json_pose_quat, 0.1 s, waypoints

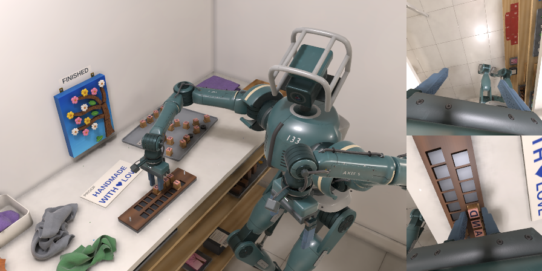R 485 -272 854, 1 0 -100, 42 -91 0, 33. L 369 348 1164, 0 0 -100, 0 -100 0, 110. Base. Camera 866 832 1927, -38 -71 -59, -88 48 -1
{"right": {"position": [0.485, -0.272, 0.854], "rotation": [0.001, 0.977, 0.215, 0.003], "gripper": 0.033}, "left": {"position": [0.369, 0.348, 1.164], "rotation": [0.001, 1.000, 0.000, 0.000], "gripper": 0.110}, "base": [0.000, 0.000, 0.000]}

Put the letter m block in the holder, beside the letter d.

{"right": {"position": [0.475, -0.290, 0.884], "rotation": [0.002, 0.976, 0.216, 0.002]}, "left": {"position": [0.369, 0.348, 1.165]}}
